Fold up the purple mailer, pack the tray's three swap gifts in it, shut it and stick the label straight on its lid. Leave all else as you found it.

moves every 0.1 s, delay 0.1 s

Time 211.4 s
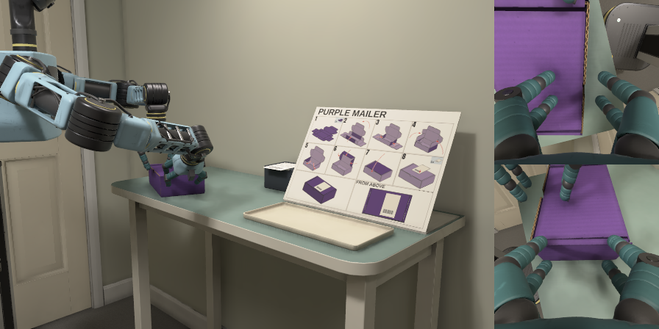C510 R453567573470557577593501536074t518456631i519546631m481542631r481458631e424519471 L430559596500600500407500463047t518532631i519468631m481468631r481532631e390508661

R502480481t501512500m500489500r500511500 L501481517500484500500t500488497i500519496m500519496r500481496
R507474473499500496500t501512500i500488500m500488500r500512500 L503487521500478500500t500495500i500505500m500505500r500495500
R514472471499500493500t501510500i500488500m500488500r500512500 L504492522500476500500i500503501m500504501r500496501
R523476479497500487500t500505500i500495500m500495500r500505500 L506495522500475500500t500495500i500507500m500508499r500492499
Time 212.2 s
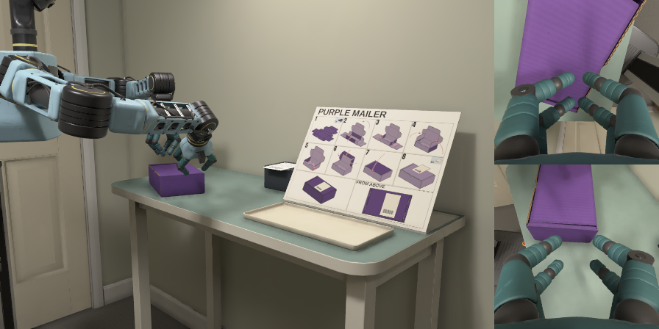C510 R464556564483565574592482536034t519476631i519526631m481524631r481475631e422513466 L433553607500600500432500427013t519517629i519487628m481488628r481512628e386506666

R538494513495502476500t500497501i500502501m500504501r500496501e513493515 L505496522500475500500
R538494513495502475500t500492502r500490503e512494515 L506496521500475500500m500497501r500503501
R539494514495502475500i500506502e512493516 L506496521500475500500
R539495514495502475500 L506497521500475500500
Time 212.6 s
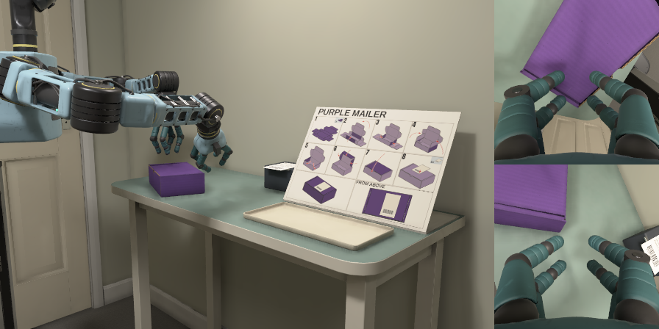C510 R479554568505571570584459537032t519476631i519524631m481524631r481476631e427510471 L436551615499600500457500410029t518523631i519477631m481477631r481523631e383504670

R539495513495502475500 L506496522500474499500
R538495513495501475500 L505496522500475499500
R538495513495502475500 L505496521501475499500
R538495514495502475500 L505496520501476500500
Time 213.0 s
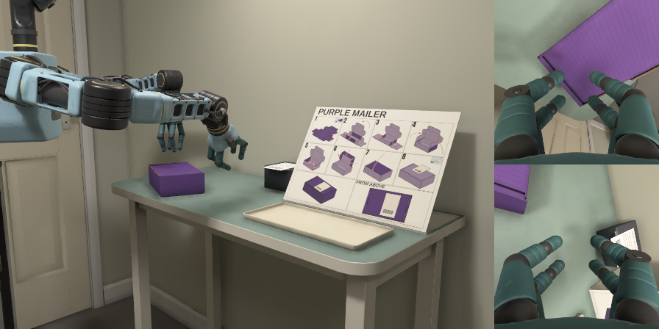C510 R492552572524571566571441538033t519475631i519525631m481525631r481475631e430510476 L438550621500600500484500401030t518523631i519477631m481477631r481523631e381504672

R539495514495502475500 L505497519500477500500
R539496513495502474500 L504497514500483500500
R538495513496501475500
R534496512496501477500 L500499503
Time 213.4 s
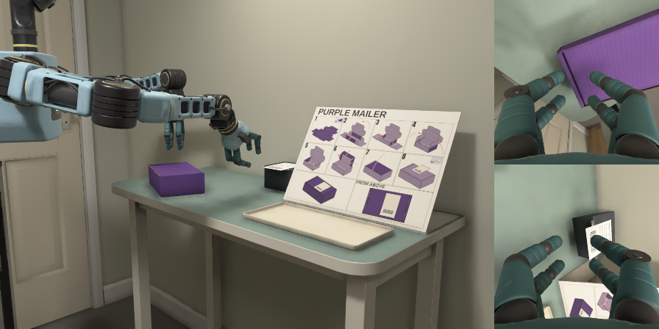C510 R503551576541567562556428541034t519475631i519525631m481525631r481475631e432510481 L439549626500600500504500400030t518523631i519477631m481477631r481523631e380504673

R528497510497501481500
R518498506498501487500
R509499503
hold
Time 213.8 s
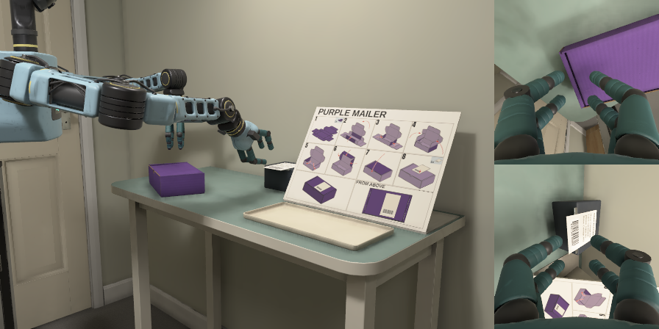C510 R513550579554559560541419543034t519475631i519525631m481525631r481475631e434511487 L439549627500600500506500400030t518523631i519477631m481477631r481523631e379504673

hold
hold
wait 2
L498499499
R498499499
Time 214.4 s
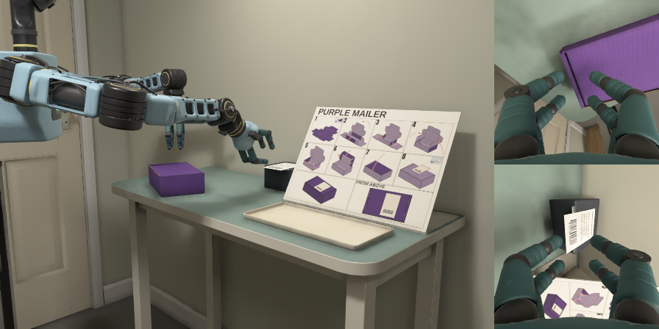C510 R513550579555559559540419543034t519475631i519525631m481525631r481475631e434511487 L439549627500600500505500400030t518523631i519477631m481477631r481523631e379504673

hold
hold
hold
hold
R499506500505501494500t500502499i500496499m500497499r500503499
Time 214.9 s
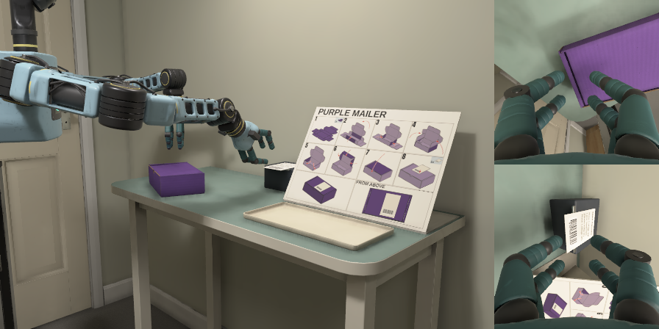C510 R513550579555559559540419543034t519475631i519525631m481525631r481475631e434511487 L439549626500600500505500400030t518523631i519477631m481477631r481523631e379504673

R499512500511501489500t500507498i500489497m500489497r500511497
R498518500515501485500t500502500i500495499m500496499r500504499
R497520500518500483500t500507499i500488497m500488497r500512497
R497520500518499483500t500500501i500500501m500500501r500501501
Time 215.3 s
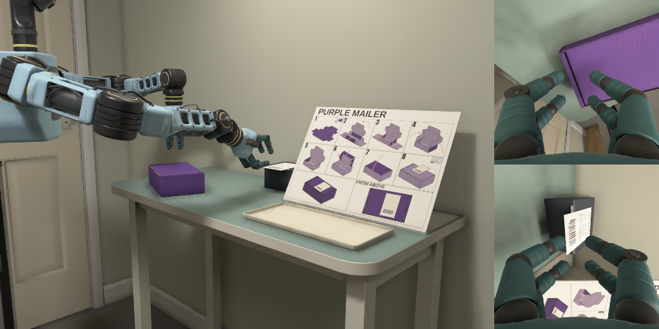C510 R513553579561546564532411533023t519479630i519518630m481519629r481482629e432516485 L439549626500600500505500400030t518523631i519477631m481477631r481523631e379504673

R497520500519499482500t500498501i500503502m500503502r500497502
R498521501518500482500t500497501i500507502
R500522501518501482500
R506521504516502484500
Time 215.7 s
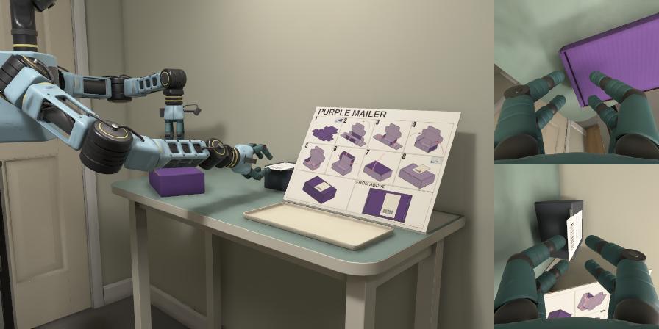C510 R513559580567520572514402515025t519479631i519519631m481520631r481481631e425532485 L439549626500600500505500400030t518523631i519477631m481477631r481523631e379504673

R510518508514502487500i500500501m500499500r500501500
R512512512t500504499i500493498m500493498r500507498
R511507513t500504500i500496500m500496500r500504500
R510502513i500497500
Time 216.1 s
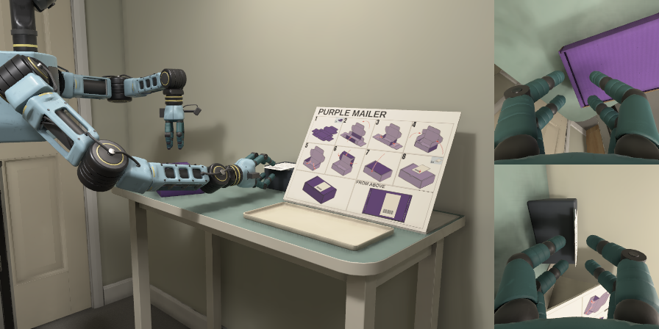C510 R516564583569501573501400501022t519480630i519518631m481518630r481483631e419545496 L439549626500600500505500400030t518523631i519477631m481477631r481523631e379504673

R508500511t500501500i500498500m500499500r500502500
R507498508t500506498i500489496m500490496r500510496
R504499505t500501500i500498499m500498499r500502499
Rt500506499i500491497m500490497r500509497
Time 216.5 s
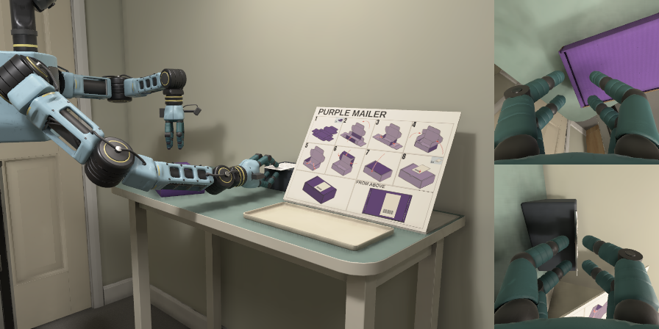C510 R519564586569500572500400500012t519485630i519512629m481513629r481488629e421544503 L439549626500600500505500400030t518523631i519477631m481477631r481523631e379504673

Rt500501501i500503502m500503502r500497502
R500499500t500503499i500496499m500497499r500504499
Rt500501501i500501502m500501502r500499502
Rt500502501i500499502m500499502r500501502
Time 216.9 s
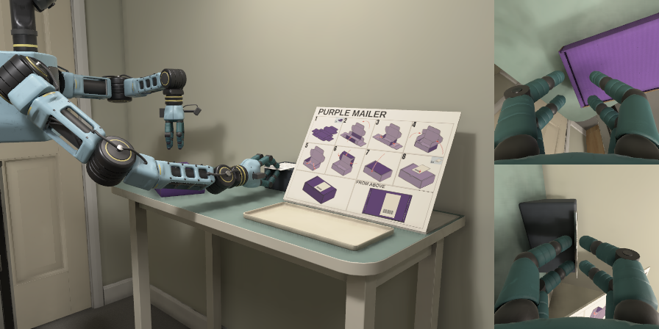C510 R520564587569500572500400500007t519487630i519510629m481511629r481490629e421543504 L439549626500600500505500400030t518523631i519477631m481477631r481523631e379504673

Ri500499502r500501502
Rt500503501i500497501m500497501r500503501
Rt500504500i500496500m500496500r500505500
Rt500505500i500495500m500495500r500505500
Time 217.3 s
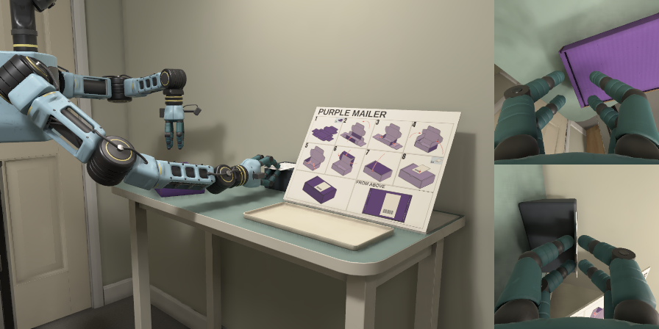C510 R520564587569500572500400500003t519490631i519509631m481509631r481492631e421543504 L439549626500600500505500400030t518523631i519477631m481477631r481523631e379504673

Rt500505500m500496500
Rt500504498i500494497m500493497r500507497
Rt500509495i500485492m500485492r500515491
Rt500513492i500477486m500477486r500523486
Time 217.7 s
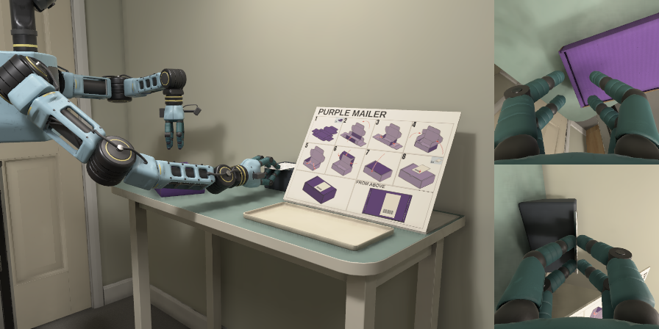C510 R520564587569500572500400500000t519493631i519507631m481507631r481494632e421543504 L439549626500600500505500400030t518523631i519477631m481477631r481523631e379504673

Rr500522486
Rm500479487
Ri500479487
R498498498
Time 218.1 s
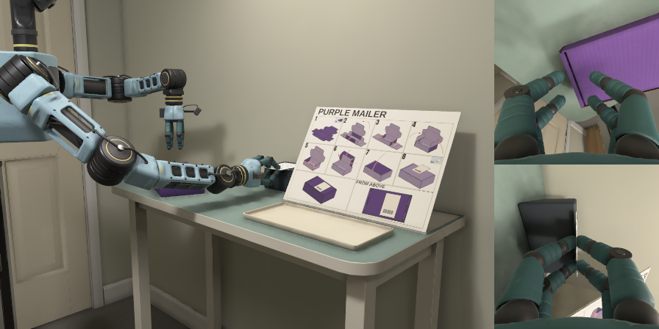C510 R520564587569500572500400500000t519494630i519505630m481506630r481495631e421543504 L439549626500600500505500400030t518523631i519477631m481477631r481523631e379504673

R497497498
R495495496
R493492493
R488489488
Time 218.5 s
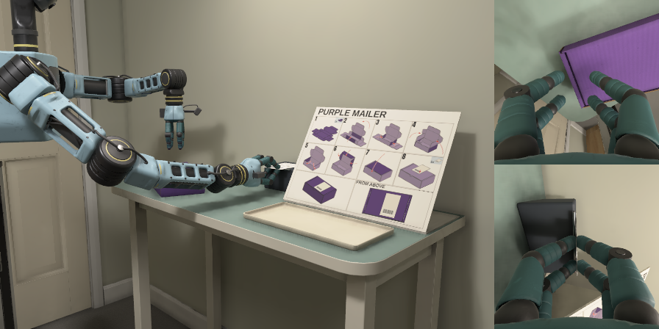C510 R520563587569501572501400500000t519494630i519505630m481506630r481495630e421543504 L439549627500600500505500400030t518523631i519477631m481477631r481523631e379504673

R484486484
R481480481498499502500
R479471479493499506500
R472466479489501511500
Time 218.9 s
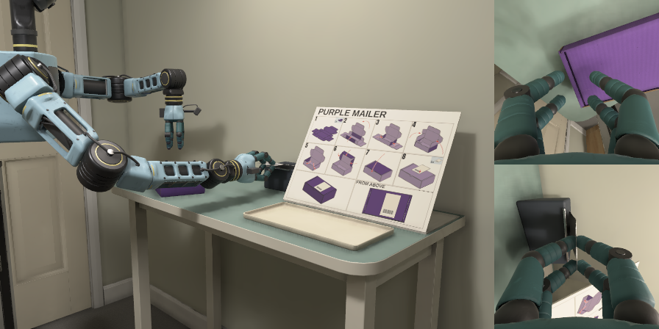C510 R515559582569502572502400502000t519494630i519505630m481506630r481495630e418545496 L439549626500600500505500400030t518523631i519477631m481477631r481523631e379504673

R462466481487504514500e501472449
R450472487488507514500e493484461
R441480494491510511500e484501476
R436486499493513509500e479515490
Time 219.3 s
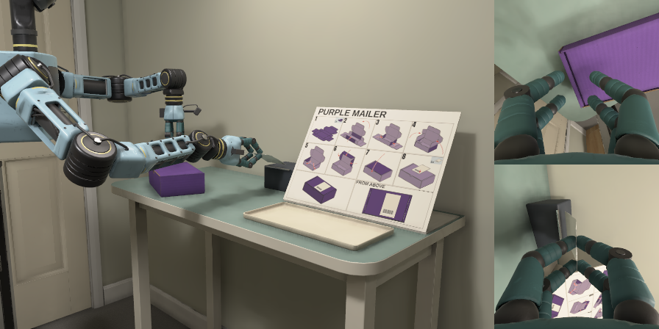C510 R501549576572523566517403515000t519494630i519505630m481506630r481495630e416538478 L439549626500600500505500400030t518523631i519477631m481477631r481523631e379504673

R434489501495515507500e478522500
R434489502496516506500e479524507
R434490502496516506500e482524514
R434491503496516506500e484524521
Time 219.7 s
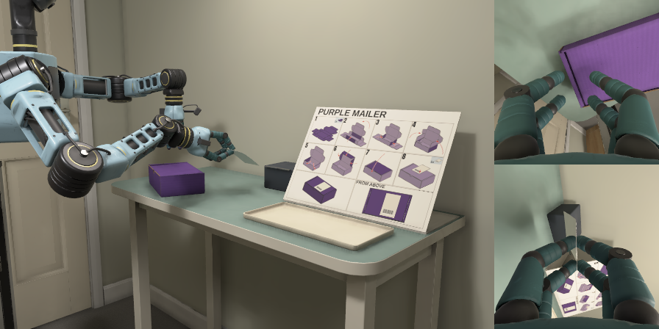C510 R483546576578531554526405517000t519494630i519505630m481506630r481495630e411543477 L439549626500600500505500400030t518523631i519477631m481477631r481523631e379504673

R435492504496516505500e486525528
R437494508497514504500e486525534
R440497514498512502500e486524537
R445500520500508500500
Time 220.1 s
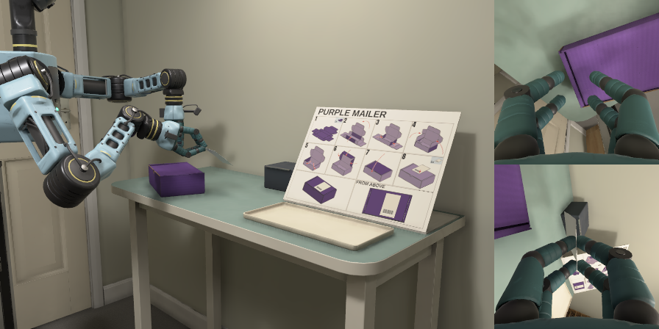C510 R461545578584538539534407516000t519494630i519505630m481506630r481495630e405553487 L439549626500600500505500400030t518523631i519477631m481477631r481523631e379504673

R450503524501506498500
R454505528502503497500
R457507530502502496500
R459507531502500495500
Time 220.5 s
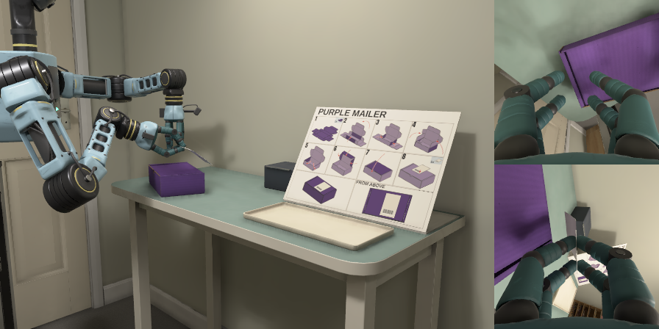C510 R448546585587536535533407513000t519494630i519505630m481506630r481495630e401557495 L439549626500600500505500400030t518523631i519477631m481477631r481523631e379504673

R459507531502500495500e487509528
R462507528502500495500e488507526
R467507524502500496500
R476505518502499497500
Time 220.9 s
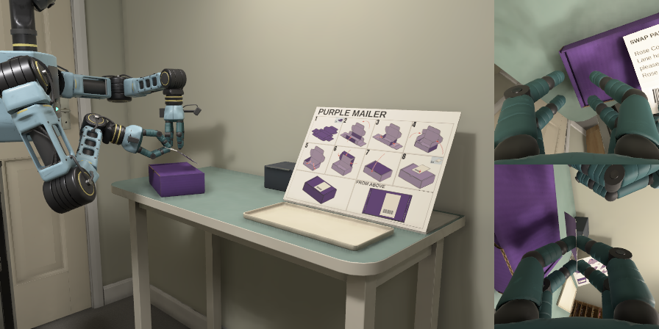C510 R436548594589530535528405511000t519494630i519505630m481506630r481495630e396561504 L439549627500600500505500400030t518523631i519477631m481477631r481523631e379503673

R486502510501499498500 L499499499
R493500504
hold
hold
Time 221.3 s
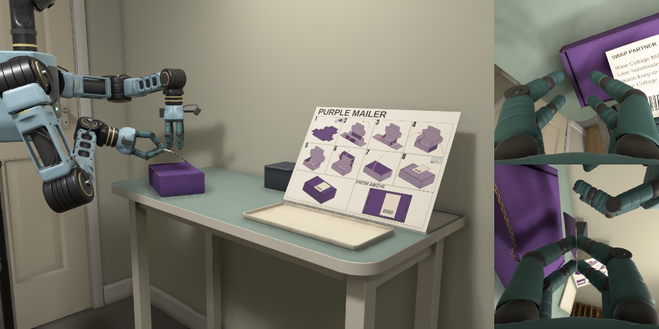C510 R431549598589528536526404511000t519494630i519505630m481506630r481495630e394562508 L439549627500600500505500400030t518523631i519477631m481477631r481523631e379504673

hold
R499506500501501499500
R498513500501501498500
R498517499501501497500
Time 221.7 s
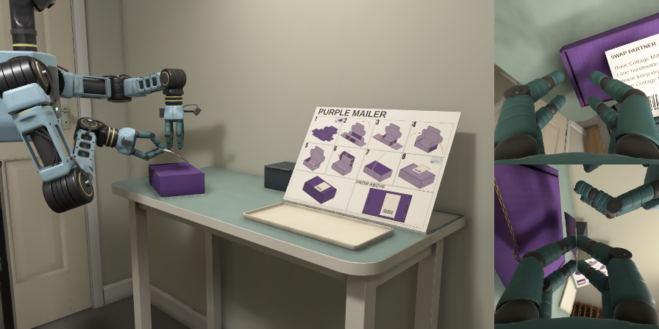C510 R431550598589527535525404510000t519494630i519505630m481506630r481495630e394562508 L439549627500600500505500400030t518523631i519477631m481477631r481523631e379504673

R497518499
R497517498
R497516498500500501500
R497513499498500506500
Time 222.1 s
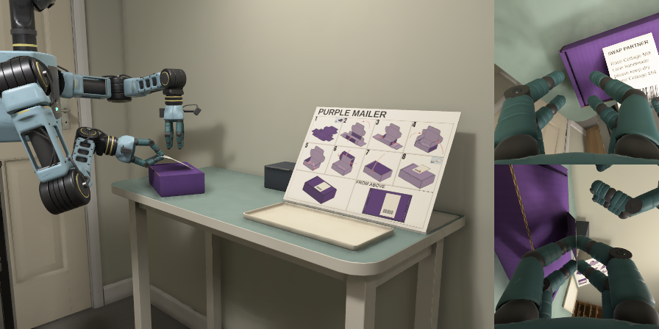C510 R430555598590525535523403509000t519494630i519505630m481506630r481495630e392562506 L439549627500600500505500400030t518523631i519477631m481477631r481523631e379504673

R498511499496500511500
R500507500494500516500e498501511
R501505500493500518500e499501514
R501502500494500515500i500480488m500478486
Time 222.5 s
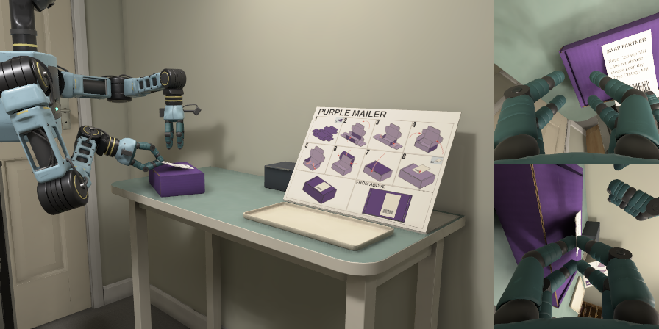C510 R430559598587537533534407513000t519494630i519505630m481506630r481495630e391563507 L439549627500600500505500400030t518523631i519477631m481477631r481523631e379504673

hold
hold
hold
hold
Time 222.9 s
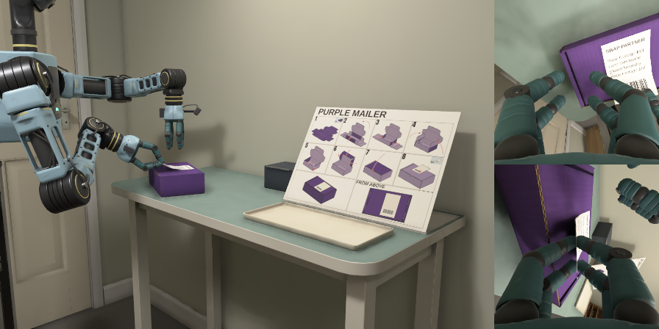C510 R430560598582547532544412517000t519494630i519505630m481506630r481495630e391563510 L439549627500600500505500400030t518523631i519477631m481477631r481523631e379504673

hold
R500500499499500503500 L503501489
R501500499498500506500 L508503479
R502500500497500509500 L513505468
